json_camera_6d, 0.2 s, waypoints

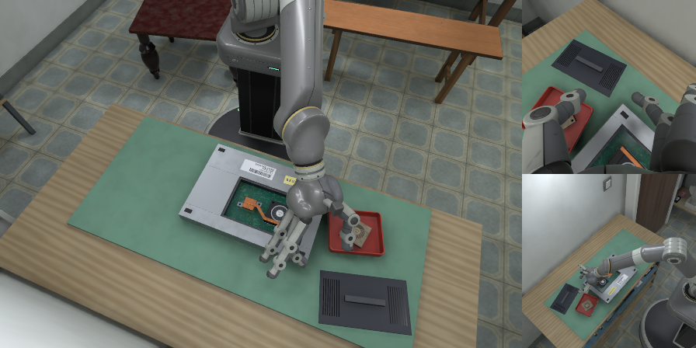R 136 163 709, 22 92 33, -94 29 -18, 81, tips 0 -53 176, 30 125 156, 0 51 178, -30 125 157. Camera 793, 1 -51 -86
{"arm": {"position": [0.136, 0.163, 0.709], "rotation": [0.255, 0.271, -0.928, -0.942, 0.287, -0.175], "gripper": 0.081, "thumb": [0.000, -0.053, 0.176], "index": [0.030, 0.125, 0.156], "middle": [0.000, 0.051, 0.178], "ring": [-0.030, 0.125, 0.157]}}

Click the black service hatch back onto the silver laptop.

{"arm": {"position": [0.159, 0.181, 0.700], "rotation": [0.183, 0.288, -0.940, -0.972, 0.194, -0.130], "gripper": 0.081, "thumb": [0.000, -0.053, 0.176], "index": [0.030, 0.125, 0.157], "middle": [0.000, 0.051, 0.178], "ring": [-0.030, 0.125, 0.157]}}
